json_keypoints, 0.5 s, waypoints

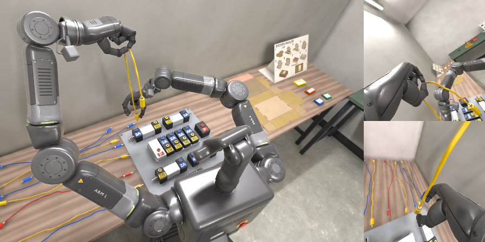R 474 169 1133, -20 15 -97, 59 81 1, 41, tips 15 19 124, 24 75 125, 6 75 125, -10 40 66, -21 39 59. L 389 185 1503, 13 -56 -82, -20 80 -57, 0, tips 17 -44 106, 18 -59 108, 6 -45 63, -10 -43 56, -22 -42 51. Base. Camera -171 291 1863, 56 -32 -76, -39 -92 10
{"right": {"points": [498.3, 150.0, 1249.1, 456.3, 143.8, 1132.7, 492.6, 193.3, 1133.2], "thumb": [14.9, 18.9, 124.3], "index": [23.6, 75.2, 125.4], "middle": [6.0, 75.3, 125.2], "ring": [-10.3, 39.9, 66.0], "little": [-21.0, 38.9, 59.5]}, "left": {"points": [372.8, 251.2, 1601.9, 386.9, 192.5, 1497.7, 390.9, 176.6, 1509.1], "thumb": [17.5, -44.3, 106.2], "index": [18.2, -58.8, 107.8], "middle": [6.3, -44.8, 62.9], "ring": [-10.0, -43.1, 55.9], "little": [-21.7, -41.6, 51.1]}, "base": [0.0, 0.0, 0.000]}

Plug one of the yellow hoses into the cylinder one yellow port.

{"right": {"points": [457.2, 175.3, 1256.2, 416.7, 168.5, 1139.2, 453.6, 218.9, 1140.2], "thumb": [15.0, 17.8, 124.3], "index": [23.6, 75.6, 125.4], "middle": [6.0, 75.1, 125.2], "ring": [-9.5, 39.9, 66.2], "little": [-20.5, 38.9, 59.7]}, "left": {"points": [373.0, 251.9, 1601.7, 387.2, 193.1, 1497.6, 391.1, 177.2, 1509.0], "thumb": [18.4, -51.6, 101.8], "index": [19.1, -52.0, 104.6], "middle": [6.4, -44.6, 63.1], "ring": [-10.2, -43.4, 55.7], "little": [-21.1, -40.7, 51.8]}, "base": [0.1, 0.2, 0.000]}
